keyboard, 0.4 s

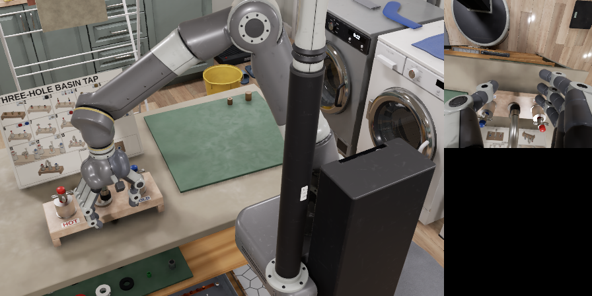R -287 859 878, -1 100 0, -87 0 -49, 79, tips 0 -52 176, 30 50 178, 0 50 178, -30 50 178. Base. Camera 1054, -1 61 79, 100 2 0

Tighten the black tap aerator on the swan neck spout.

> d10 r68 s21
